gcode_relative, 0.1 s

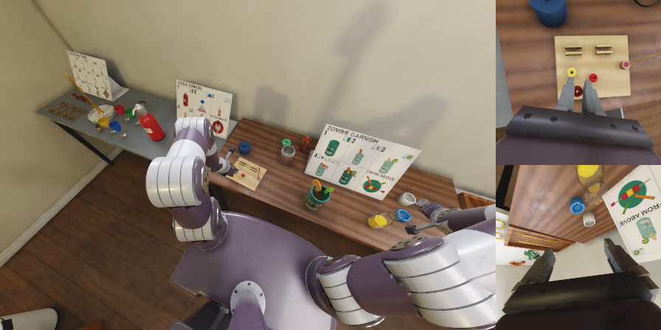R 415 -528 253, 51 -42 -75, 63 77 -1, 93. L 407 272 76, 46 -16 -87, -34 -94 -1, 19. Base. Camera 6 26 856, 49 21 -84, 38 -92 0

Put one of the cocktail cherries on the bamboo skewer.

T1 G91 G1 X-0.3 Y0.0 Z0.1
T2 G91 G1 X1.3 Y-15.8 Z18.2 A0.4 B-0.1 C-4.8 S17.0
